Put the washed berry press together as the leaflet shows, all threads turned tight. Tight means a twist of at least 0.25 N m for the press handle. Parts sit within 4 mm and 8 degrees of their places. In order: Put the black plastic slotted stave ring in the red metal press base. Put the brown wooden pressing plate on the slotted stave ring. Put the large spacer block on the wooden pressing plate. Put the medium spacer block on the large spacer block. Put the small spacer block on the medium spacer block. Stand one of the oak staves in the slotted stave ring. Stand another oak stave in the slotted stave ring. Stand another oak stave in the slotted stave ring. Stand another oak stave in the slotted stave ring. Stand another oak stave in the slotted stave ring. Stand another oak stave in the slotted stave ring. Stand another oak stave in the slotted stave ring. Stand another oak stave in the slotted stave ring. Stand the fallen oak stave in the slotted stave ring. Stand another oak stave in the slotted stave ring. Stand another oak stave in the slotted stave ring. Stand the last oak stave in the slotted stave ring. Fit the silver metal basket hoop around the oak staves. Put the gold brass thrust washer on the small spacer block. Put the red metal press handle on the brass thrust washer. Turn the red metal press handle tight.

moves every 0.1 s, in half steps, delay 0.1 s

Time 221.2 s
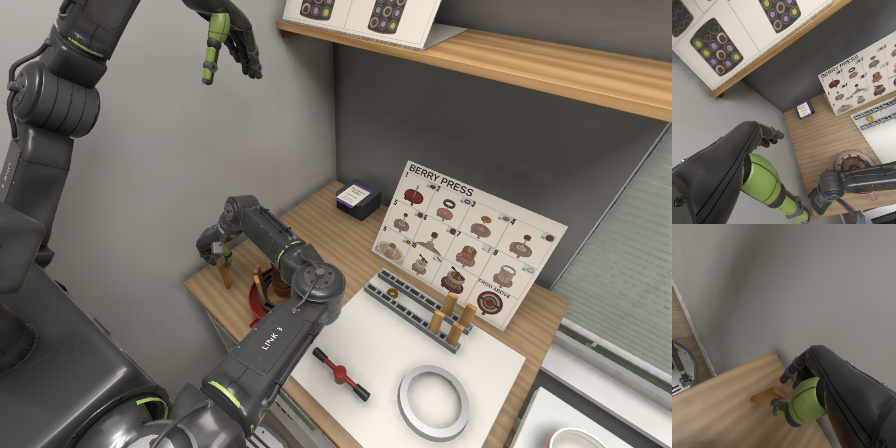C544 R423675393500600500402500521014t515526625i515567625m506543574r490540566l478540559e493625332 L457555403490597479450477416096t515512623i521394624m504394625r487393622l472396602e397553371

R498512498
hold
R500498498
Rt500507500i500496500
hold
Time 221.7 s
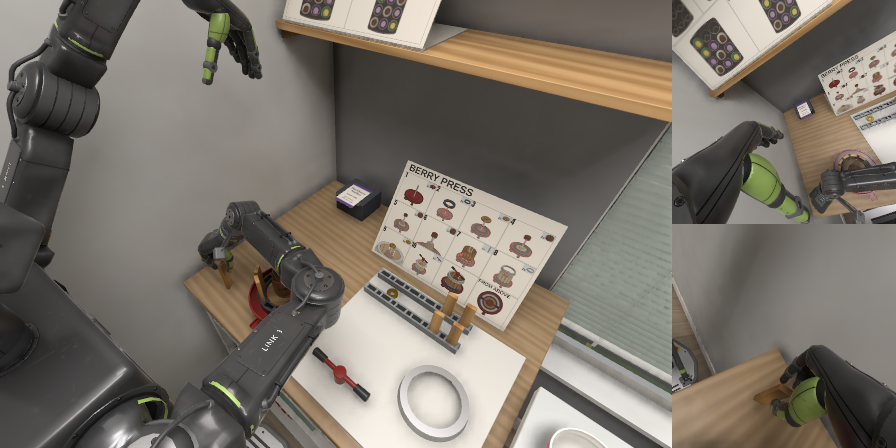C544 R423678393500600500402500521014t515526625i515567625m506543574r490540566l478540559e493627332 L457555403490597479450477416096t515512623i521394624m504394625r487393622l472396602e397553371

Rt500506499i500496500
Rt500506499i501495500
Rt500504500
Ri500495500
Rt500503500i500495500
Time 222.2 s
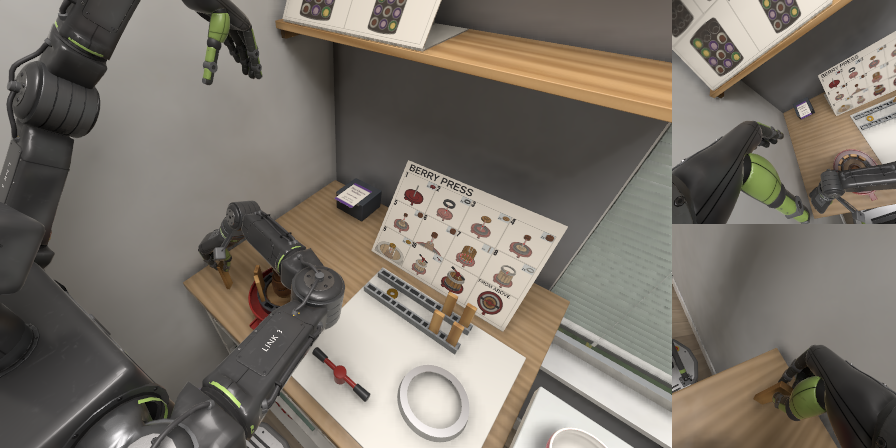C544 R423678393500600500402500522001t515536624i516560625m506543574r490540566l478540559e493627332 L457555403490597479450477416096t515512623i521394624m504394625r487393622l472396602e397553371

Rt499500500i500498500
Rt500505498i501496498
Rt501510497i502492497m500500497r500500497l501500498
Rt502512496i502490496
Rt501511496m500500497r500500497l501500497
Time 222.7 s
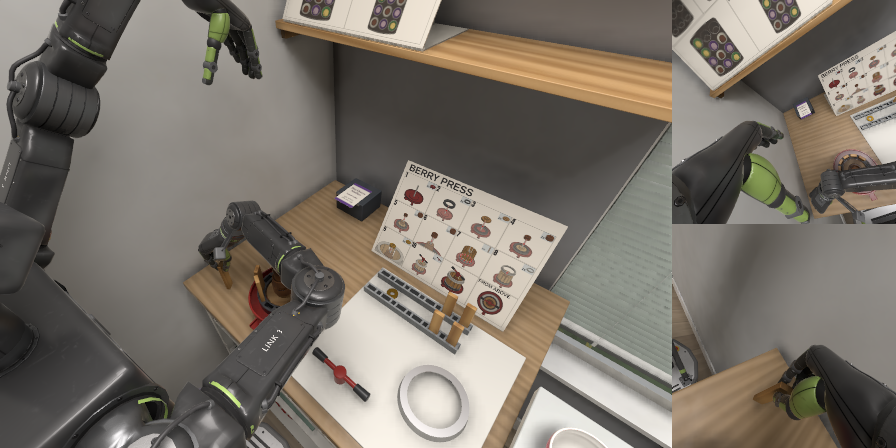C544 R423678393500600500402500522000t515537624i517557625m506544572r490540564l479540558e493627332 L457555403490597479450477416096t515512623i521394624m504394625r487393622l472396602e397553371

Rm500500497r500500497
Rm500500497l501500498
Rm500500497r500500497l500500498
R499492496
R501464496m500500497r500501497l500500498
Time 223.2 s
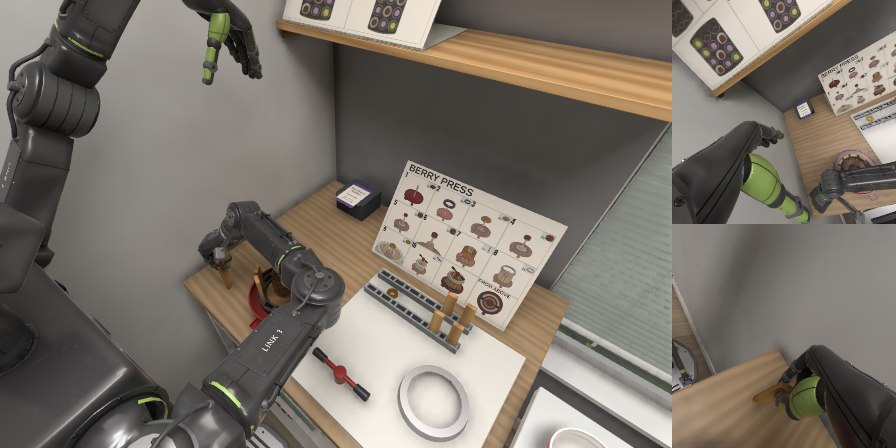C544 R423678393500600500402500522000t515537624i517557625m506544568r490540560l479540555e493627332 L457555403490597479450477416096t515512623i521394624m504394625r487393622l472396602e397553371

R505432497500504500500e510460502
R517410493502514502500m500500497r500501498l500501498e528450492
R532402489501522504500e544444479
R547404485499524504500
R553404486500522502500t502510497m500501499r500501499l500501499
